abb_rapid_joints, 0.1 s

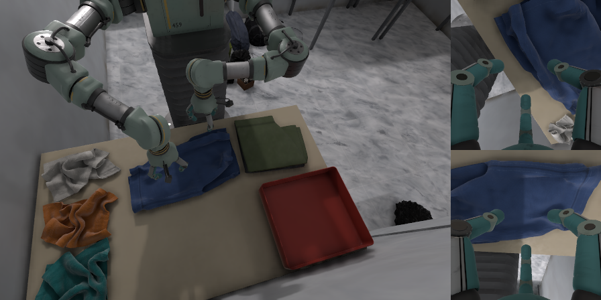R joints 103 28 -121 84 -98 79 -35, 563 -187 169, 0 0 -100, -45 -89 0, 70, tips 0 -43 146, 37 21 146, -37 22 146. L joints 85 12 -93 111 -133 108 70, 402 -16 166, 4 0 -100, 99 10 4, 70, tips 0 43 147, 37 -22 146, -37 -22 147. Torso joints 407. Base. Camera 885 -110 897, -41 16 -90, 28 96 5
T_ROB_R: MoveAbsJ [102.6,28.3,-120.7,84.5,-98.1,79.1,-35.4], vmax, fine, tool0;
T_ROB_R: g_MoveTo 70.1;
T_ROB_R: Set_thumb [0.0,-43.0,146.4];
T_ROB_R: Set_index [37.2,21.4,146.4];
T_ROB_R: Set_middle [-37.2,22.0,146.4];
T_ROB_L: MoveAbsJ [84.5,12.0,-92.7,110.7,-133.2,108.0,70.1], vmax, fine, tool0;
T_ROB_L: g_MoveTo 70.2;
T_ROB_L: Set_thumb [0.0,43.0,146.6];
T_ROB_L: Set_index [37.3,-21.8,146.5];
T_ROB_L: Set_middle [-37.2,-21.7,146.6];
Set_torso [407.2];
Set_base [0.0,0.0,0.0];

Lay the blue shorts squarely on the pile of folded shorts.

T_ROB_R: MoveAbsJ [102.4,26.7,-120.8,81.9,-97.0,79.4,-48.2], vmax, fine, tool0;
T_ROB_R: g_MoveTo 70.4;
T_ROB_R: Set_thumb [0.0,-42.8,146.3];
T_ROB_R: Set_index [37.2,21.3,146.4];
T_ROB_R: Set_middle [-37.1,22.0,146.4];
T_ROB_L: MoveAbsJ [84.5,9.9,-92.8,109.3,-133.8,108.1,71.3], vmax, fine, tool0;
T_ROB_L: g_MoveTo 70.3;
T_ROB_L: Set_thumb [0.0,43.7,146.1];
T_ROB_L: Set_index [37.0,-21.7,146.4];
T_ROB_L: Set_middle [-37.1,-21.6,146.7];
Set_base [0.0,0.2,0.0];
